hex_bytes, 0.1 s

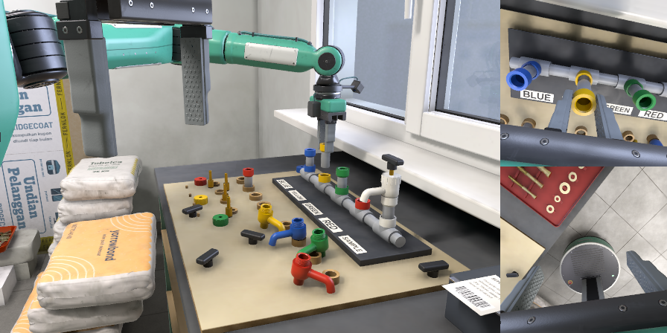R -74 59 327, 0 100 0, -41 0 -91, 110. L 184 255 1038, -1 100 -1, 28 0 -96, 29. Base. Camera 403, 0 28 96, 100 2 0

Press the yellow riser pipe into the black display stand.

8008008008008008000007FD8048518098007FFFF3800800800
